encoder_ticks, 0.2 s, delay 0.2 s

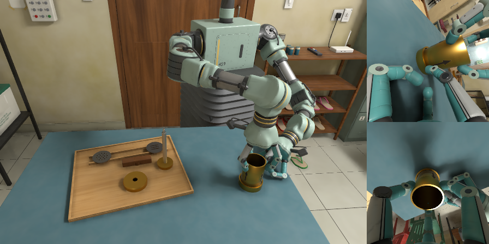R joints 98 25 -100 64 -114 106 82, 619 -192 889, 0 0 -100, -23 97 0, 57, tips 0 -37 145, 31 17 146, -32 20 145. L joints 51 11 -56 77 -112 42 -46, 604 -147 825, 32 -89 -33, 11 -31 94, 10, tips 0 2 148, 16 -9 108, -17 -10 109. Torso joints 266. Base. Camera 1060 -595 1402, -78 30 -55, 35 94 1
3162,2328,914,2773,748,3254,2976,57,0,-37,145,31,17,146,-32,20,145,2623,2169,1412,2924,777,2524,1525,10,0,2,148,16,-9,108,-17,-10,109,266,0,0,2048

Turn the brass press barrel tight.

3138,2328,955,2766,704,3278,3408,43,0,-7,133,-10,-1,124,5,-6,124,2622,2163,1408,2912,780,2524,1519,13,0,-4,145,16,-9,109,-17,-10,108,266,0,0,2048
